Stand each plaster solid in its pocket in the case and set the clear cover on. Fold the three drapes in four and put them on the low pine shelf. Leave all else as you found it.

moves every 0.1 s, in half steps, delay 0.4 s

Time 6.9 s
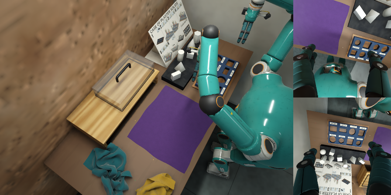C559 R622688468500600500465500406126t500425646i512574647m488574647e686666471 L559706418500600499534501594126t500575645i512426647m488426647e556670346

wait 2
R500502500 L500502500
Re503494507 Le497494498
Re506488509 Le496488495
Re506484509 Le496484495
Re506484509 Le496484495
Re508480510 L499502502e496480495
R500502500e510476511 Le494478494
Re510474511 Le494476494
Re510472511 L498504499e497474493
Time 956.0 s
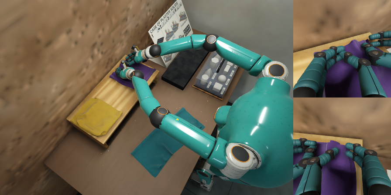C559 R459740466425561525534504594016t500483645i512516647m488516647e574687446 L448742445449556565581506559000t500500642i512498645m488498644e507692340

R500510496521496492500 L499508498504518488500
R499510498517498494500 L500508500505514490500
R499510498511498495500 L500508500505512492500
R500510500505498497500
Rt500498501
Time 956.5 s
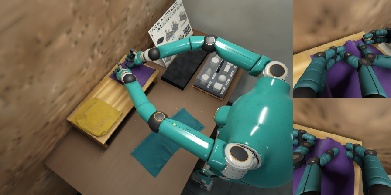C559 R458741466428561533529483594016t500483645i512516647m488516647e572685443 L448742445466556575589495545000t500500642i512498645m488498644e505698337

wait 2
Rt500497502
hold
Rt500496502m500501500
Rt500496501
R501508502
Rt500496501
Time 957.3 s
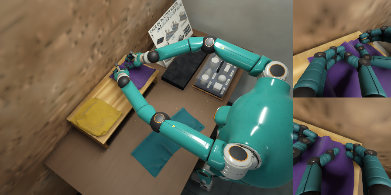C559 R458741465429559537527474593014t500484645i512516647m488516647e571685441 L448742445475556579592489537000t500500642i512498645m488498644e507701339

Rt500496501
Rt500496501
hold
Rt500496501
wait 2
R501510502503500498500t500503501i500494500m500495500
R502510503507500496500t500504501
R502510506510500496500t500505500i500494500m500495500
R502510511511500495500t500504498i500496498m500496498
R504508510513500494500t500512495i500489496m500489496
R504508510514502496500t500517491i500485493m500485493
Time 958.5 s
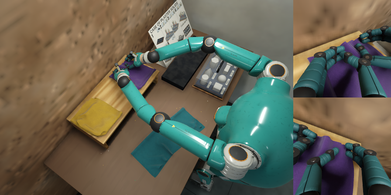C559 R458741465429559538527472592012t500485645i512514647m488515647e571685441 L448742445475556579592489537000t500500642i512498645m488498644e507701339

R503506508512502497500t500513494i500489495m500488495
R502508506511500495500t500507497i500495498m500492497
R502508506t500505498i500498499m500494498
R502508506503500498500t500504499i500499500m500495499
Rt500502499i500499500m500496499
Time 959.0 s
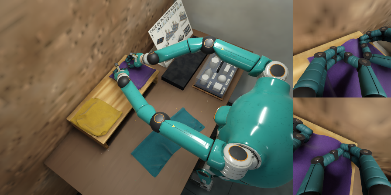C559 R459741467431557545526461588000t500495642i512503644m488508645e570685439 L448742445475556579592489537000t500500642i512498645m488498644e507701339

Rt500502500i500499500
Rt500501500i500500501m500497499
Rt500499501i500501501m500498500
Rm500499500
Rt500498501i500501500
hold
Rt500497502i500502501m500500501
hold
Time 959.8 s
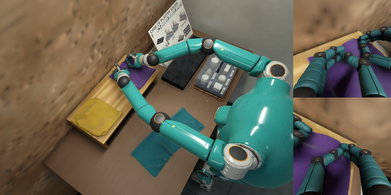C559 R459741467432556547525457587000t500494643i512505645m488508645e569685438 L448742445475556579592489537000t500500642i512498645m488498644e507701339

R500506504496502500500t500496502i500503501m500502501 L501504502t500487491i500512493m500511494
R499498503492502503500t500488502i500511501m500510501 L501496502497498499500t500503499i500497499m500496500
R501488502488500503500t500480502i500519501m500516501 L502488499496494500500t500517502i500482501m500481502
R503478498483500504500t500479501i500520500m500519500 L501478494495490503500t500523503i500476502m500476502
R506476494483500504500t500483500 L500474486495488503500t500525503
R507480493486502504500t500492500 L499480477496490500500i500486501m500487501
R509486492487502501500t500498500 L499486472494490499500
R508488490488502500500 L499488472494490499500t500503500
